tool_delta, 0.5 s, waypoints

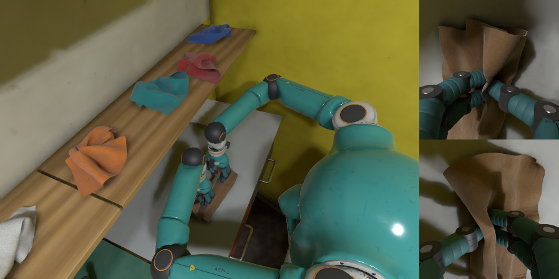R -25 807 585, 0 100 -3, 86 -1 -51, 0, tips 0 -8 143, 12 7 145, -12 8 145. L -88 806 486, 1 100 1, -87 0 49, 0, tips 0 7 144, 12 -8 145, -12 -8 145. Base. Camera 1659, -5 71 70, 100 7 0

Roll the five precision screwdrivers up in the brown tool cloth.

R500500490t500503499i500499500m500498499 L500500490500500500501t500498499i500502499m500501499 B500500500
